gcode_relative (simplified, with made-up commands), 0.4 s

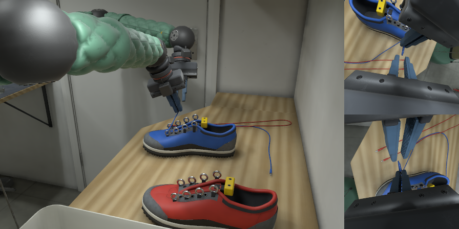R 736 296 111, 33 24 -92, 94 2 34, 4. L 737 348 127, 2 -47 -88, -100 -5 0, 14. Base. Camera 863 -610 467, -15 91 -38, 99 15 -1

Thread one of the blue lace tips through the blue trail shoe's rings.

T1 G91 G1 X0.0 Y0.0 Z0.0 A0.0 B0.0 C0.0 S0.3
T2 G91 G1 X-0.7 Y-13.0 Z-15.6 A-1.0 B0.0 C1.8 S14.2
